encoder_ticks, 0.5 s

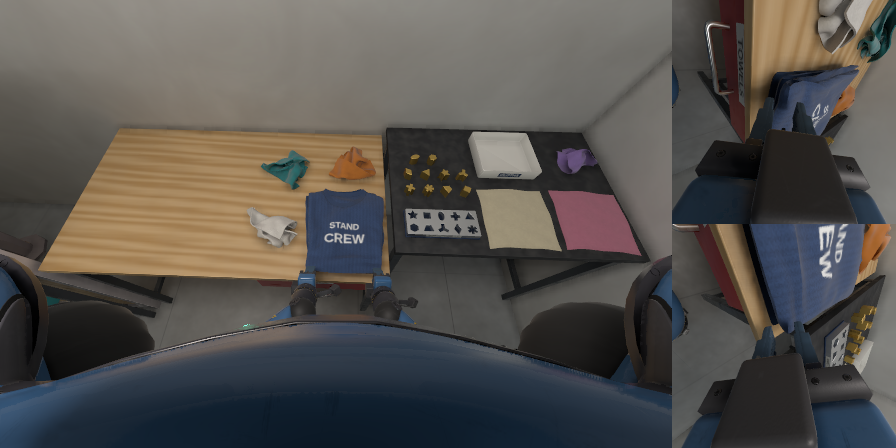R joints -39 -33 107 -37 -46 -31, 333 -136 891, 67 -2 -74, 74 -2 67, 30. L joints -49 -27 105 -38 -53 154, 340 85 891, 67 -1 -74, 74 -2 67, 30. Torso joints 837. Base. Head 0 63. Camera 93 0 1743, 46 0 -89, 0 -100 0
1608,1678,3269,1632,1519,1698,30,1491,1738,3241,1615,1442,3802,30,837,0,0,2048,2049,2764

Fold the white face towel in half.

1590,1662,3303,1634,1494,1702,30,1473,1725,3274,1617,1416,3803,30,837,0,0,2048,2049,2764
